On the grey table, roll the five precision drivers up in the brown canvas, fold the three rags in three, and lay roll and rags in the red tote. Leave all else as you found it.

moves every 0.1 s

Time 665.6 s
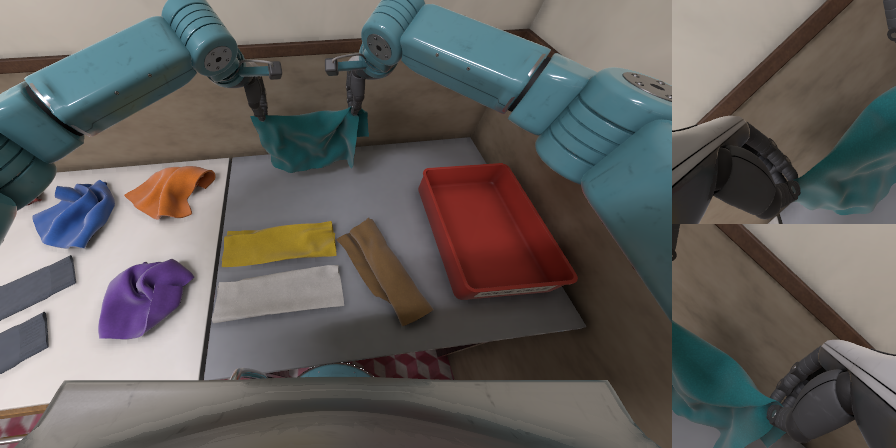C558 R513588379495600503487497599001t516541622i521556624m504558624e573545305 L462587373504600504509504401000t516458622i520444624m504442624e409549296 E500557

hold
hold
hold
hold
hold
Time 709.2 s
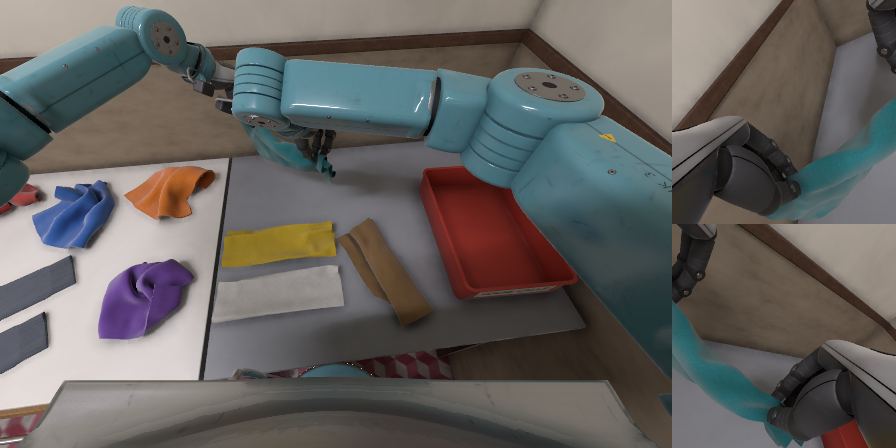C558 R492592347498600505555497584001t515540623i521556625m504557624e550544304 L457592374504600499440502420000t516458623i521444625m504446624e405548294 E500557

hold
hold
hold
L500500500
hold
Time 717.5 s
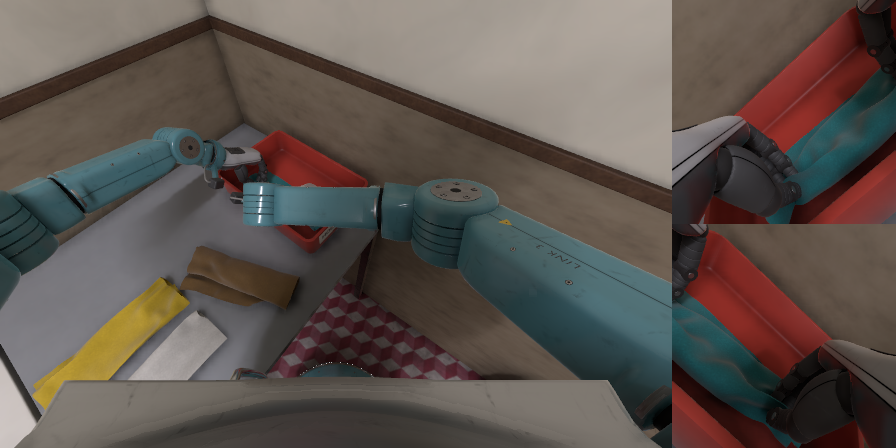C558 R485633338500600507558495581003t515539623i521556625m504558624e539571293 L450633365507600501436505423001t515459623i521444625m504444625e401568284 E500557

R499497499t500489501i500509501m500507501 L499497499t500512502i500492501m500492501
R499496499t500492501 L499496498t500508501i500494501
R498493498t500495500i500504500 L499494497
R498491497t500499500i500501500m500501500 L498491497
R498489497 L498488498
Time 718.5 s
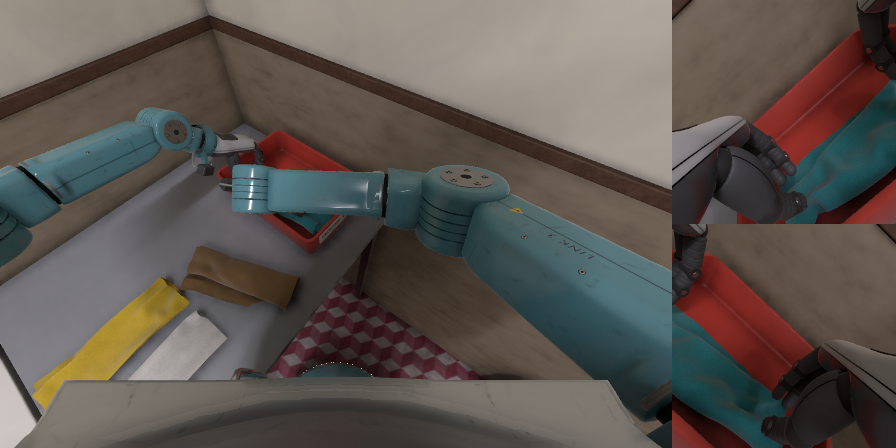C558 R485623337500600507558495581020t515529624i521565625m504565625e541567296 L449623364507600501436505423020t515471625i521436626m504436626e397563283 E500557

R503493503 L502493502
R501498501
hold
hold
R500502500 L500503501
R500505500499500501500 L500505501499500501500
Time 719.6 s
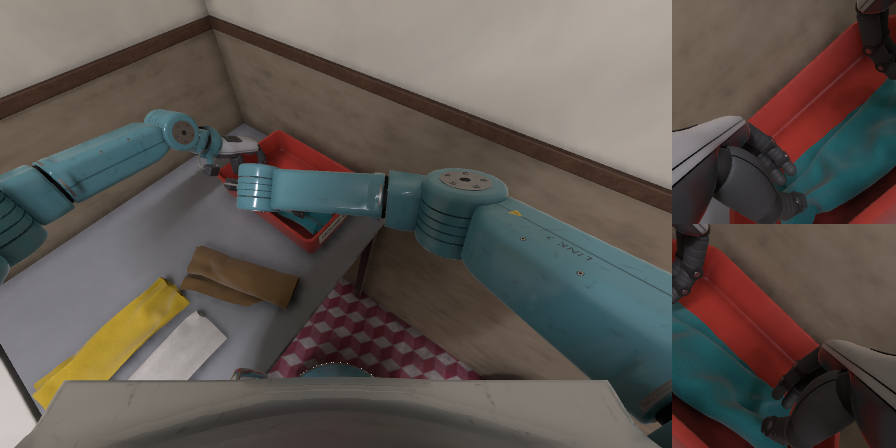C558 R485627338499600504558497581020t515529624i521565625m504565625e541568295 L450626365505600500436503423020t515471625i521436626m504436626e400564285 E500557

R500511500 L500512500499500501500
R500512500 L501512500
R500511500 L501511501e504502502
R500510500 L500510501e503501501
R500509500 L500509501
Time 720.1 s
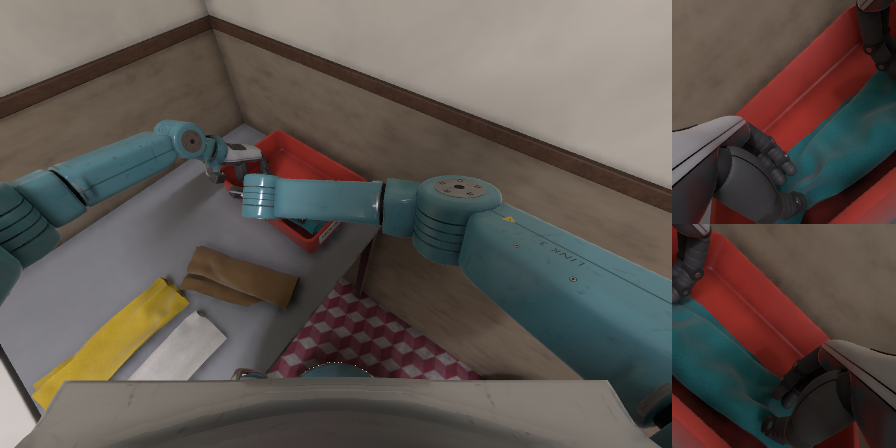C558 R485632338498600504558498582020t515529624i521565625m504565625e540571294 L450632365504600499436501423020t515471625i521436626m504436626e402566286 E500557

R500508500 L501508500
R500506500 L501506500
R500503500
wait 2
Lm500499500
L499501500
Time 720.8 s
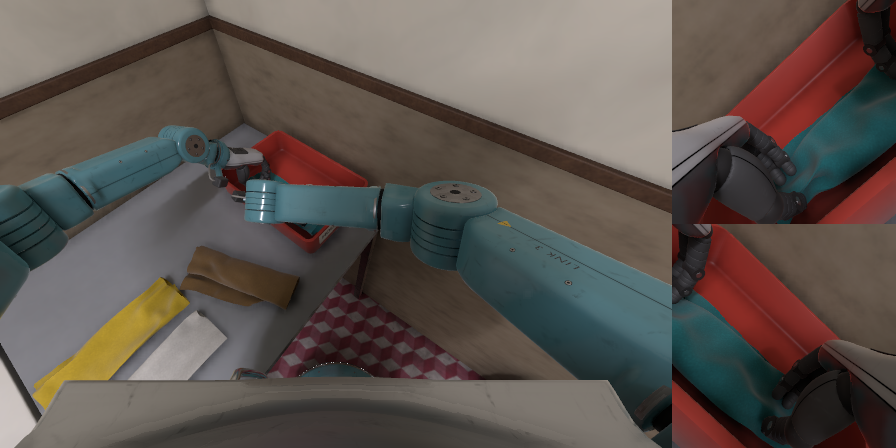C558 R485635338498600504558498582020t515529624i521565625m504565625e539572293 L450635365504600499436502423020t515471625i521436626m504436625e403567286 E500557

R500502500 L499502500
R500503500t500499500i500501500m500501500 L500503500t500502500i500498500m500497500
R500503500 L501503501t500503500
Rt500498500i500502500m500503500 L501503501i500497500m500496501
Rt500498500 L502503502t500504500i500495500m499494501
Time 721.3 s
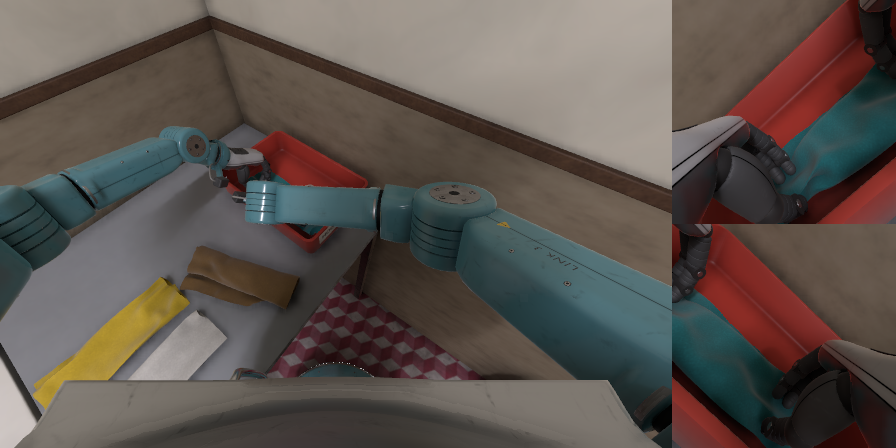C558 R485635339498600504558498582022t515528624i521566625m504565625e539572293 L450635366504600499436502423024t515473625i521435625m504435625e404568287 E500557

Rt500496500i500503500m500504500 Lt500502500i500495500
Rt500496500i500503500m500504501 L502502502t500504500i500492500m499491501
Rt500495500i500504500m500505501 L502502502t500502500
Rt500495500m500505501 L502502502t500504500i500492500m500490501
Rt500495501i500504500m500506501 L502502502
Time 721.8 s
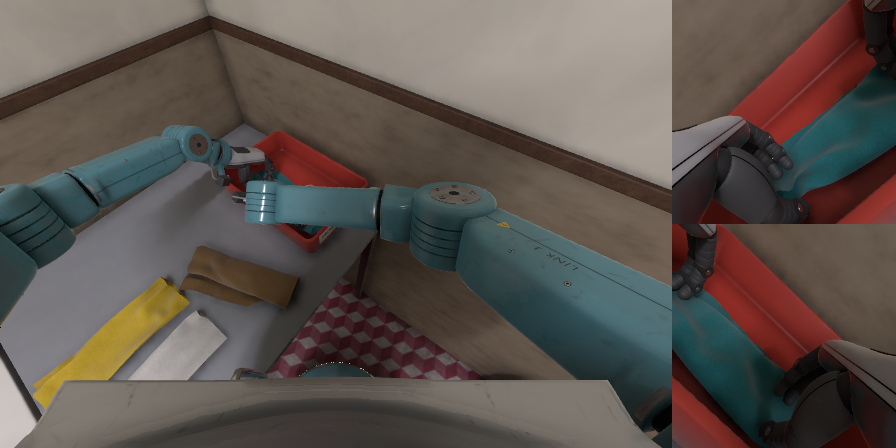C558 R485635339498600504558498582031t515524624i521570625m504569625e539572293 L451635367504600499436502423037t515478625i521426625m504426625e405568287 E500557

R501502501 Lt500505500i499493500m501491501
Rt500496501i500503500 L501502502
hold
Rt500497500i500499500 L501502501i500500501
Li501503500m500498501
Ri500498500 Li501504500m499499501
Rt500503500i500499500m500501501 Li501505500m499500501
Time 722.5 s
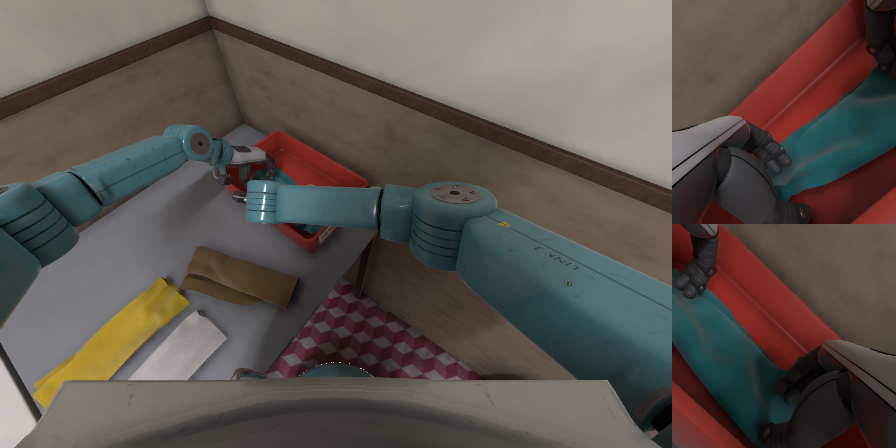C558 R485635339498600504558498581034t515522624i521571625m504571625e539572293 L452635368504600499436502423045t515482624i521422625m505421625e406568288 E500557

Rt500508499i500497499m500499500
R500501500t501511498i500495499m500497500 Li500503500m500500501
R500497500 L500498500m500501501
R500491500t500504499 L500492500t500499500m500502501
R500485501t499499500i500501500m500500499 L500485500t501497500i500503500m500501500
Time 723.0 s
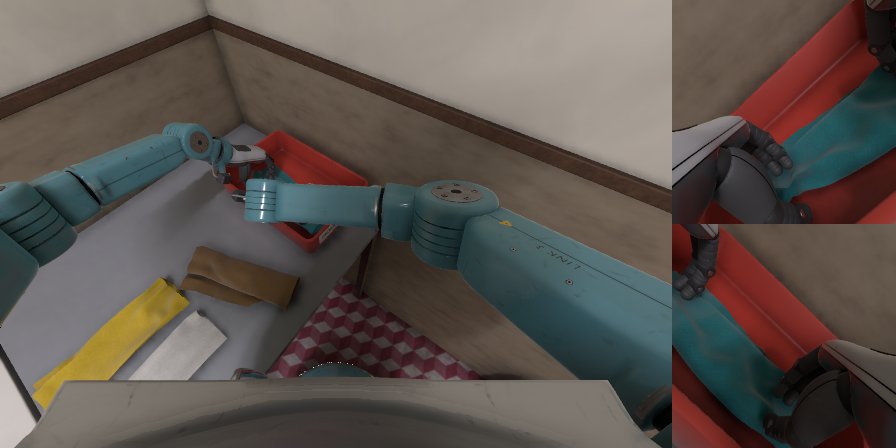C558 R485634338498600504558498582019t516533623i521566624m504568625e540571293 L452634367504600499436502423043t515482624i521426625m504423626e405567288 E500557

R501481502t499493501i500504501m500502500 L501480501t500498500i499500500m500503499
R502479503t499489502i500506501m500504501 L502479503t501496500i500503500m500503499
R503480504 L503480504t500500499i500501500m500501500
R503484504t500493501i500504500m500504500e504489506 L503483504t500500499i500499500m500502500
R502487504i500502500m500502500 L503487503t500501500i500498500m500501500
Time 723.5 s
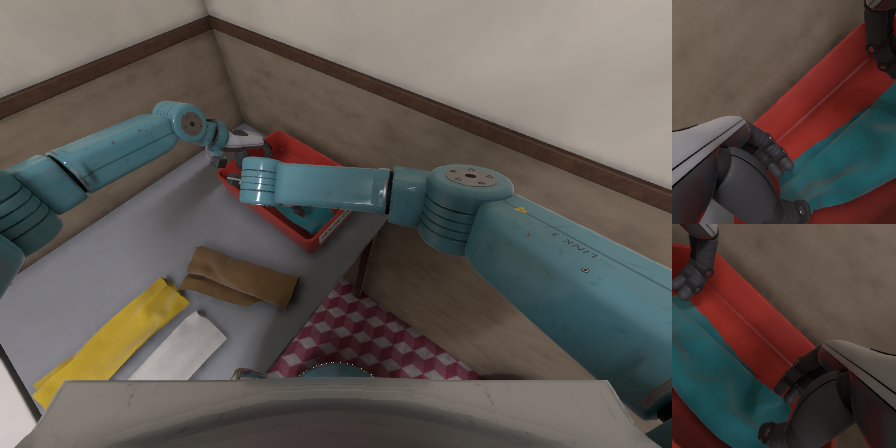C558 R486625340498600504558498582034t515523624i521572625m504572626e542567296 L452625369504600499436501423037t515479624i521429625m504425625e404563289 E500557

R502493502 L502493502
L501498501
hold
hold
R500499500 L501503502501502500500
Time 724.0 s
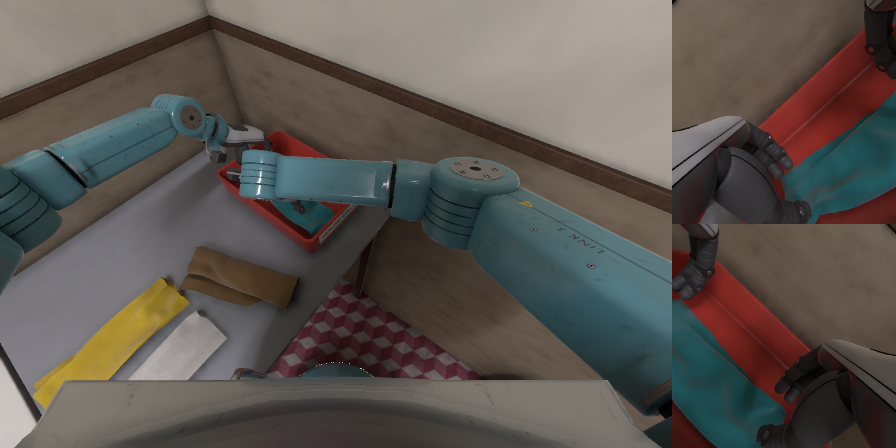C558 R487622341498600504558498582038t515520624i521573625m504573625e543566297 L453622369504600499436501423038t515480624i521427625m504426625e404562289 E500557

R501498501 L503505505501504499500
R502497501 L504508507501505499500
R503497501 L504509508501506499500
R502496501 L505511508502506499500
R502495501 L504513507502506500500
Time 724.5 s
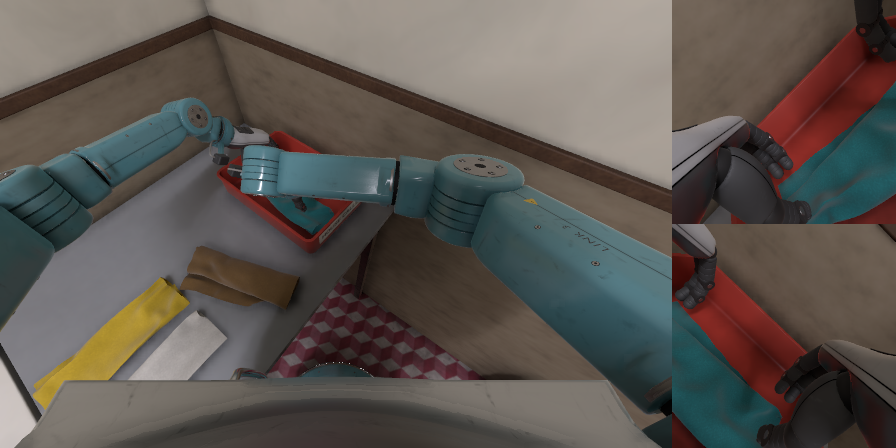C558 R488620341498600504558498581038t515520624i521573625m504573625e544565298 L455627373505600501429505430038t515480624i521427625m504426625e410565292 E500557

R502494501 L503515506501504500500
R503495501 L502515504500502500500
R503495501 L501514502500501500500
R503496501 L500512500
R502496501 L499511500
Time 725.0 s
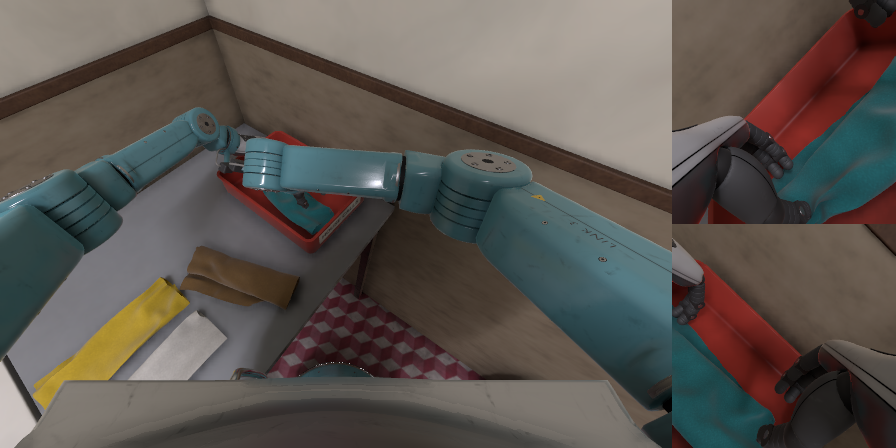C558 R489618341498600504558498582038t515520624i521573625m504573625e546564299 L456633375506600501426505433038t515480624i521427625m504426625e417569293 E500557

R501497501 L499508500
L499504499501499500500
L498504497500498500500
L495503496500496500500
L494503494500495500500
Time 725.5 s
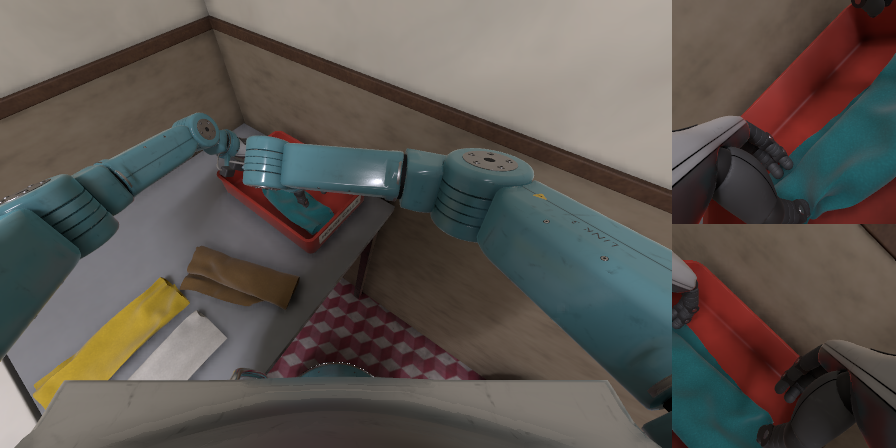C558 R489617342498600504558498582038t515520624i521573625m504573625e546564299 L455635374505600502429505430037t515478624i521427625m504426625e415570292 E500557

L493503493500495500500e483498493
L493503492500494500500t500503501
L493503493500494500500
L493503493500495500500t500504501
L494503494499496500500
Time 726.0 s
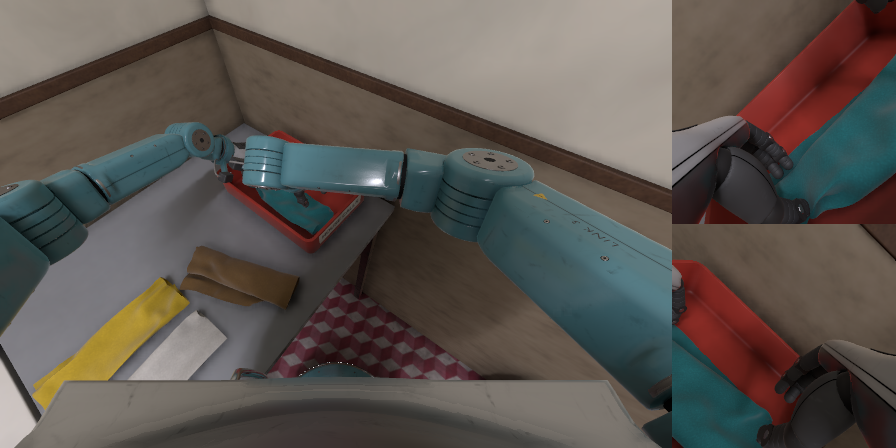C558 R489617342498600504558498582038t515520624i521573625m504573625e546564299 L452635371505600503436505423036t515478624i521427625m504426625e408568289 E500557

L496502495499497499500t500505500
L497499497
L498494498t500505500
L500487500
L501482500t500499500
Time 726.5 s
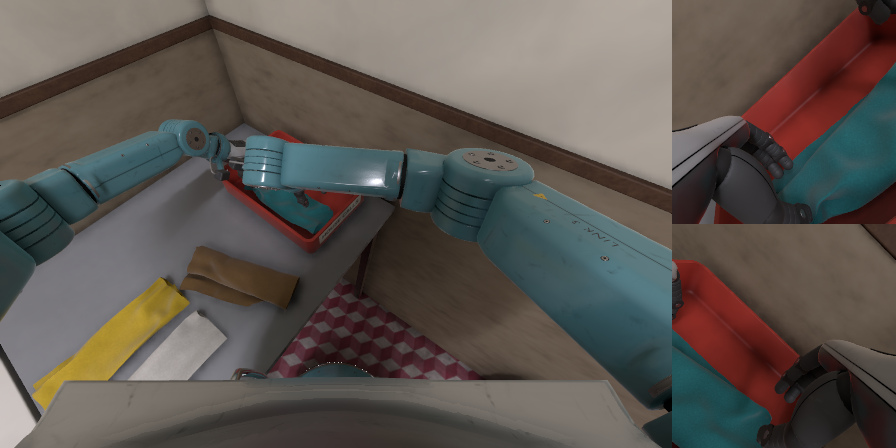C558 R489617342498600504558498582038t515520624i521573625m504573625e546564299 L451631370506600502438505422041t515483624i521427625m504426625e405567288 E500557

L501479500
L502478500t500497500
L502478501
L502481501
L503484501
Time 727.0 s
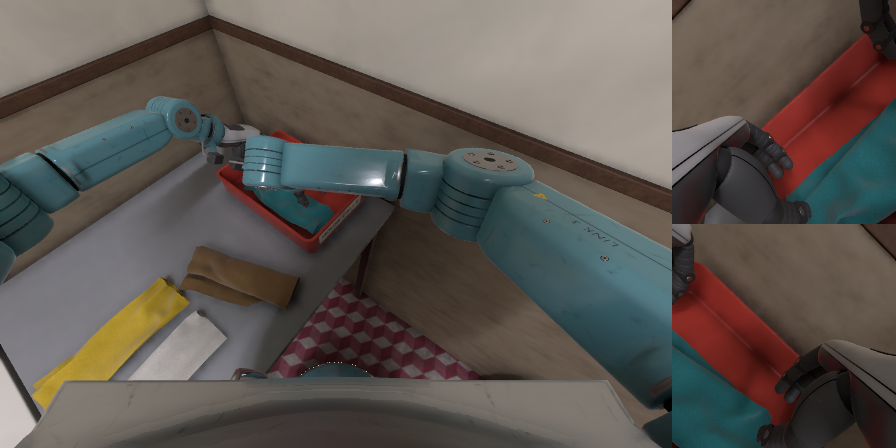C558 R489617342498600504558498582038t515520624i521573625m504573625e546564299 L452621370506600502438505422039t515480624i521427625m504426625e402562288 E500557

L503488501
L501494500
hold
L500500500
hold
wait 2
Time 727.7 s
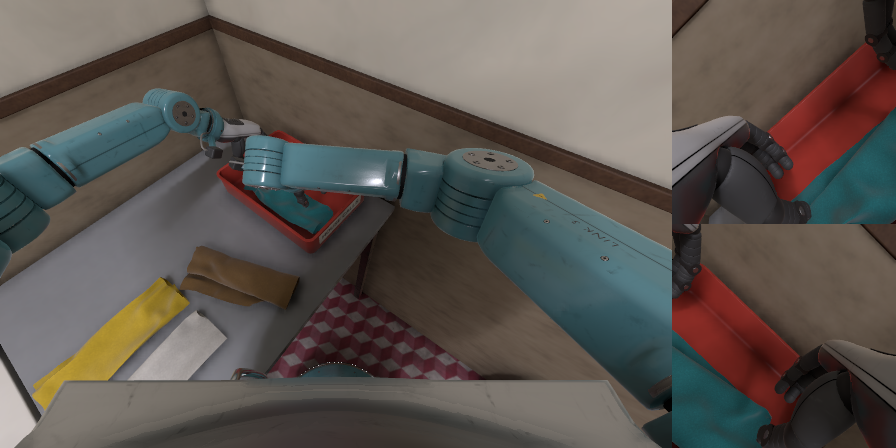C558 R489617342498600504558498582038t515520624i521573625m504573625e546564299 L453618370506600502438505422038t515480624i521427625m504426625e402561288 E500557

R500495500 L500494500t500501500i500499500m500499500
R500489500t500499500i500501500m500501500 L500488500t500502500i500498500m500498500
R500486500e501490504 L500484500
R500486500e501487504 L500485500t500502500i500498500m500498500e496489501
R500486500e501487504 L499485500
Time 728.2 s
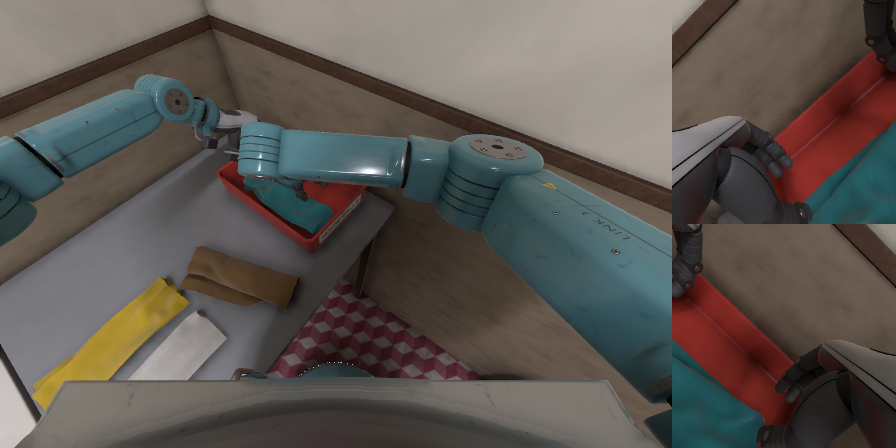C558 R489612342498600504558498582039t515520624i521574625m504574625e546560300 L453612370506600502438505422042t515481624i521425625m504425625e400558288 E500557

R500488500e501488503 L500485500
R501493500 L501491500
hold
R500500500 L500501500
hold
B500500501
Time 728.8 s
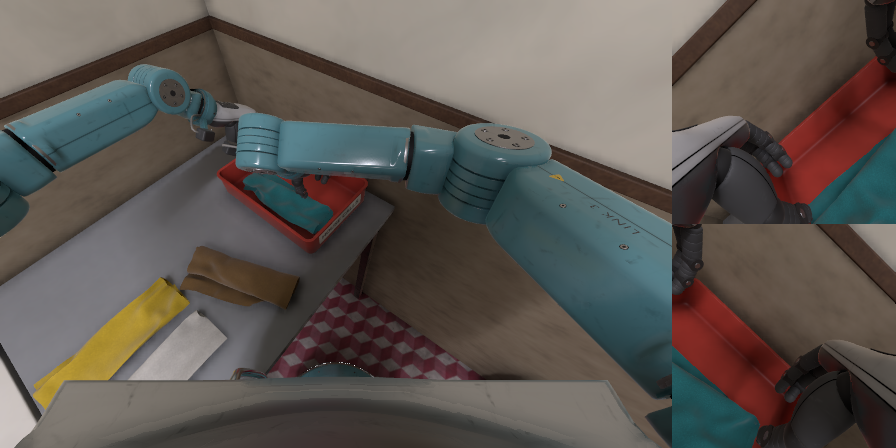C558 R490609342498600504558498582039t515520624i521574625m504574625e547557301 L453609370506600502438505422043t515482624i521424625m504424625e400556289 E500557

B498501507
B496501518
B493502531
B490503543
B487504553
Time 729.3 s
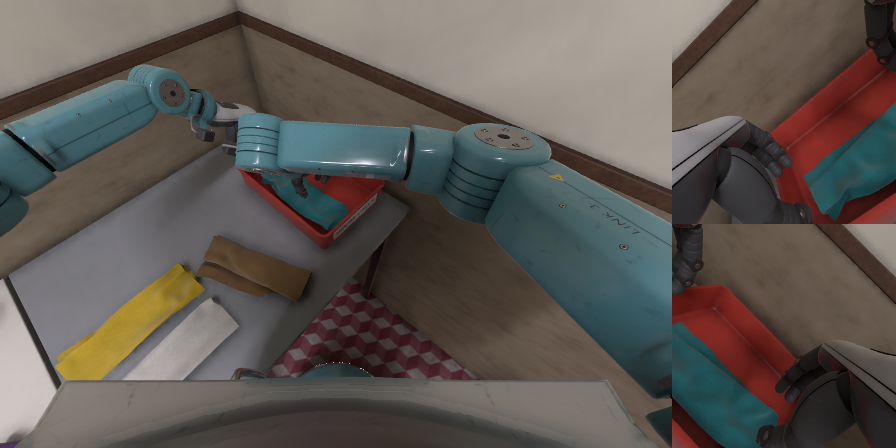C558 R489609342498600504558498582039t515520624i521574625m504574625e546557301 L453609370505600502438505422043t515482624i521424625m504424625e400556288 E500557

B485505561
B484505568
B483505573
B483504575
B483504575
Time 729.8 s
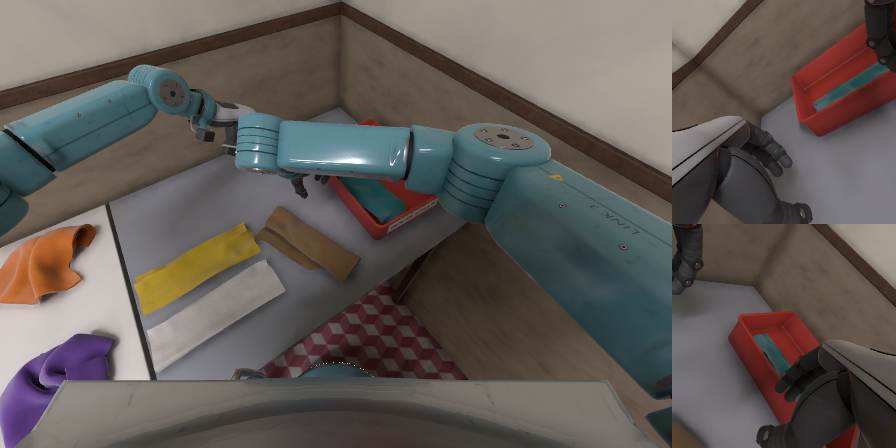C558 R490609342498600504558498582039t515520624i521574625m504574625e544557301 L453609370506600502438505422043t515482624i521424625m504424625e397556285 E500557

B483505572
B484505568
B485504561
B488504553
B490503542
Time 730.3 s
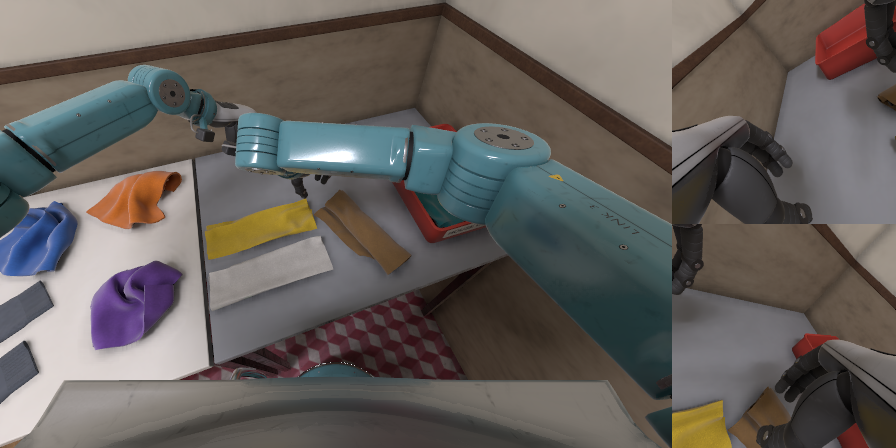C558 R490609342498600504558498581039t515520624i521574625m504574625e547557301 L453609370506600502438505422043t515482624i521424625m504424625e400556289 E500557

B493502531
B496501518
hold
hold
hold
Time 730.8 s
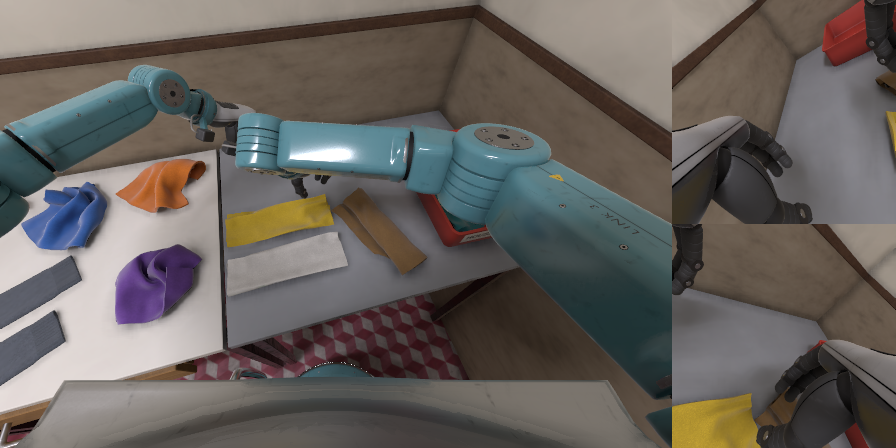C558 R490609342498600504558498582039t515520624i521574625m504574625e546557301 L453609370506600502438505422043t515482624i521424625m504424625e400556289 E500557

hold
hold
hold
R500502500500497500500 L499502496500497500500
R500504500500494500500 L498504492500494500500
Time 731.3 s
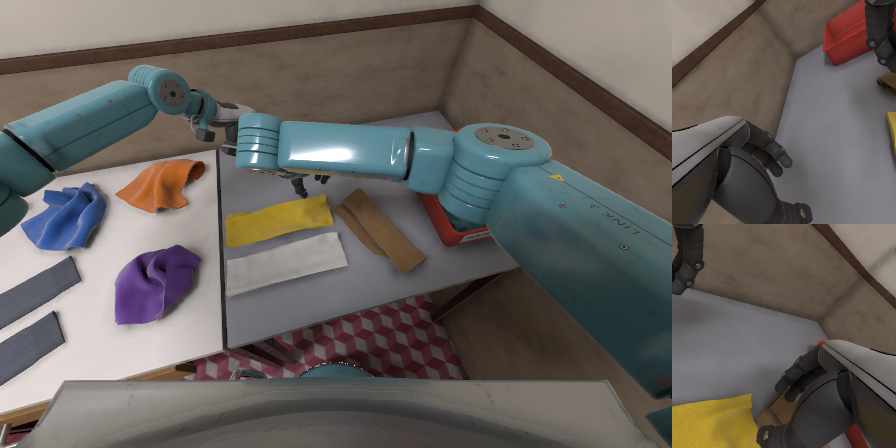C558 R489609342498600504557498582039t515520624i521574625m504574625e547557301 L452609370506600502439505421043t515482624i521424625m504424625e399556288 E500557

R500507501500492500500 L497507487500492500500
R500508501500489500500 L497508484500490500500
R500509501500487500500 L496510482499487500500
R500510501501486500500 L496510480499486499500
R499511501501486500500 L496511479500486499500
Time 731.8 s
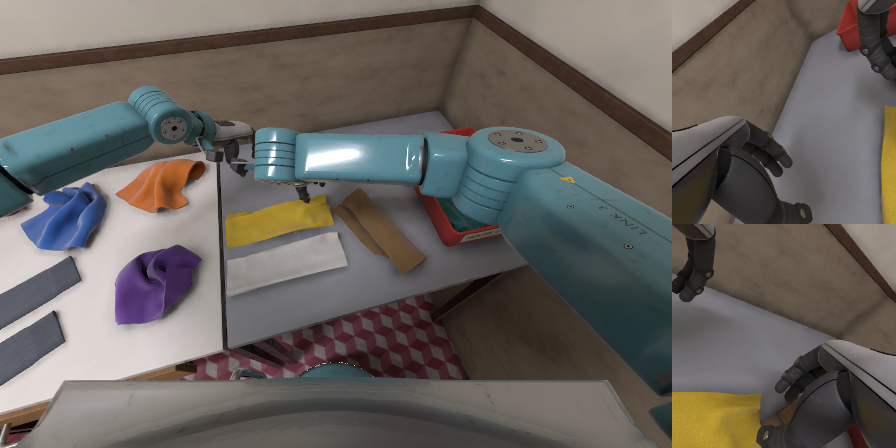C558 R489613342497600504538498592039t515520624i521574625m504574625e552559302 L451613361505600503456505410043t515482624i521424625m504424625e392557282 E500557

R499511501500486500500 L495511479500485500500
R499511501500485501500 L495511479499485500500
R500511502500485501500 L496511479499485500500
R500511501500485500500e513500501 L496511480499486500500
R500511501500486500500e512499501 L495511480500486500500
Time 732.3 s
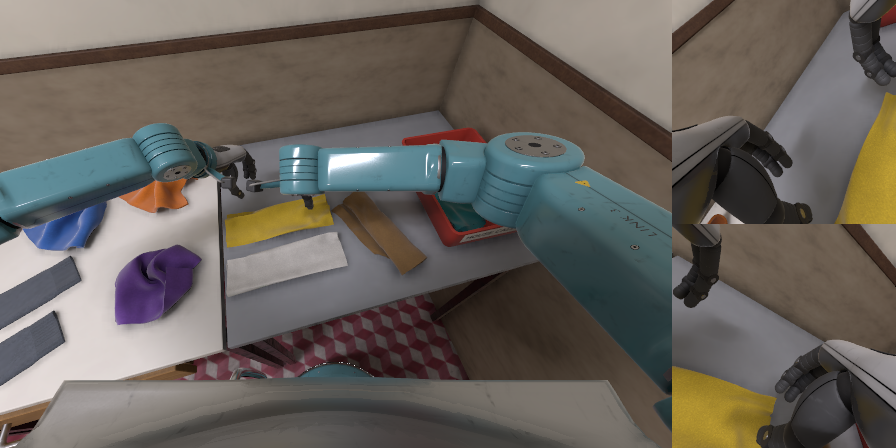C558 R489619343496600503515497599039t515520624i521574625m504574625e559560302 L449619351505600503479504402043t515482624i521424625m504424625e388561275 E500557

R500510501500486500500e512500500 L495511479500485500500
R500511502500486501500e512502499 L496511479499485500500
R499511501500485501500 L496511479499486500500
R499511501500485500500 L495511480500486500500
R499510501501487500500 L495510481500487500500e499506495
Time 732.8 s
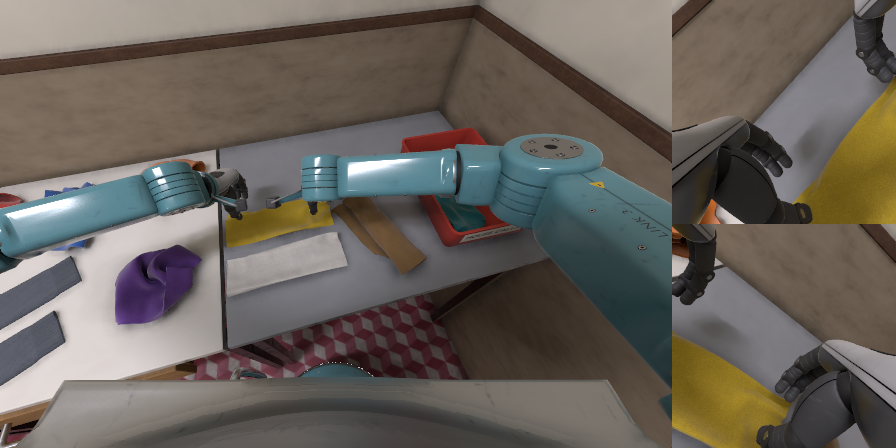C558 R488625343495600502485497599039t515520624i521574625m504574625e565561302 L446625339504600505508504400043t515482624i521424625m504424625e386566270 E500557

R500509502501489500500 L496509483499488500500e500504497
R500507501500490500500 L498507486499490500500
R500505501500493501500 L499506490500493500500
R500503500500496501500 L499503494500496500500
hold
